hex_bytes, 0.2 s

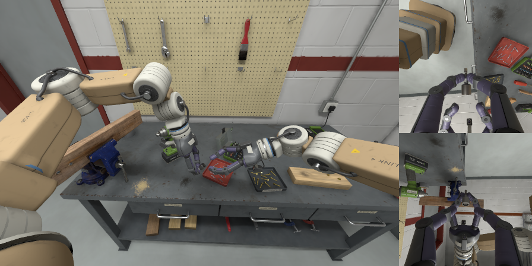R 45 332 325, -89 45 11, -13 -2 -99, 33, tips 0 -25 146, 0 24 146. L -7 367 330, 31 95 -6, 14 2 99, 1, tips 0 10 145, 0 -7 146. Camera 627, 0 55 83, 100 0 0

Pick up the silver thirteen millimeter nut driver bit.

8108008AF8237B27F5CE580081D7FE8007D27F88037FC805800800800FFF800800800800800800
